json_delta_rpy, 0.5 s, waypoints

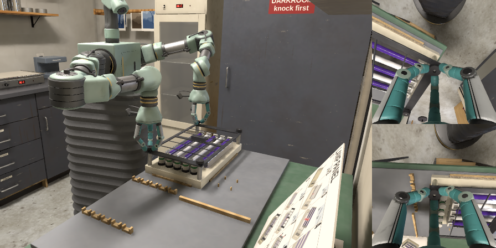R 322 -325 966, 1 -4 -100, 68 73 -2, 19, tips 0 -17 147, 17 9 146, -14 9 146. L 424 36 966, -1 0 -100, -68 74 0, 19, tips 0 20 146, 14 -11 146, -15 -6 146. Base. Camera 675 -1228 1359, -23 93 -30, 97 24 2

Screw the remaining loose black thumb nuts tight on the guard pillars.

{"right": {"position": {"x": -0.5, "y": 0.2, "z": 1.5}, "rotation": {"roll": 0.0, "pitch": -0.1, "yaw": 0.1}, "grip": 0.04, "thumb": {"thumb_x": 0.0, "thumb_y": 17.5, "thumb_z": -9.4}, "index": {"index_x": -18.9, "index_y": -13.9, "index_z": -12.8}, "middle": {"middle_x": 17.2, "middle_y": -11.4, "middle_z": -11.2}}, "left": {"position": {"x": 0.3, "y": 0.9, "z": -0.4}, "rotation": {"roll": -0.1, "pitch": 0.1, "yaw": 0.1}, "grip": 0.03, "thumb": {"thumb_x": -1.0, "thumb_y": -14.1, "thumb_z": -6.1}, "index": {"index_x": -19.2, "index_y": 16.8, "index_z": -13.8}, "middle": {"middle_x": 22.9, "middle_y": 4.3, "middle_z": -12.0}}, "base": {"forward": -0.1, "left": 0.1, "turn_left": 0.0}}
